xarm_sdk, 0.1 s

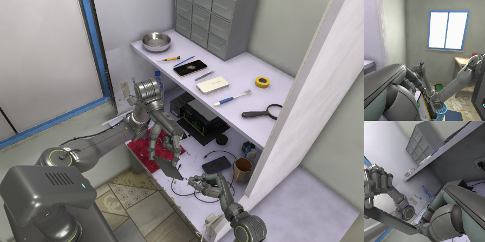R 457 -2 344, -48 84 -26, 85 52 9, 0, tips 18 48 148, 20 61 150, 7 52 81, -12 49 72, -26 48 66. L 389 82 450, -51 -43 -75, -41 88 -23, 45, tips 20 -14 148, 18 -98 149, 8 -54 74, -12 -51 67, -26 -50 61. Camera 116 -314 1131, 46 52 -72, 77 -63 3
right.set_servo_cartesian([456.9, -1.5, 344.2, 160.3, -74.1, 140.3])
right.set_gripper_position(0)
right.move_thumb(18.1, 48.4, 148.4)
right.move_index(19.7, 61.3, 149.5)
right.move_middle(7.4, 52.1, 81.2)
right.move_ring(-11.5, 48.7, 72.0)
right.move_little(-25.8, 47.7, 65.7)
left.set_servo_cartesian([389.5, 81.6, 450.1, -162.7, -38.5, -166.3])
left.set_gripper_position(332)
left.move_thumb(20.2, -13.8, 147.6)
left.move_index(18.1, -98.4, 148.8)
left.move_middle(7.8, -54.0, 74.4)
left.move_ring(-12.3, -51.0, 66.9)
left.move_little(-26.3, -49.9, 60.6)

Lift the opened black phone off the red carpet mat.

right.set_servo_cartesian([457.3, -1.0, 343.9, 160.4, -74.4, 140.7])
right.move_thumb(18.7, 53.4, 147.0)
right.move_index(20.7, 57.0, 147.8)
right.move_middle(7.4, 52.1, 81.1)
right.move_ring(-11.6, 48.8, 71.7)
right.move_little(-24.6, 47.4, 66.5)
left.set_servo_cartesian([389.6, 81.5, 450.5, -162.7, -38.4, -166.3])
left.set_gripper_position(216)
left.move_thumb(22.6, -56.8, 136.6)
left.move_index(22.5, -53.8, 137.7)
left.move_middle(7.8, -53.2, 75.1)
left.move_ring(-12.5, -51.3, 66.8)
left.move_little(-25.8, -49.9, 60.4)
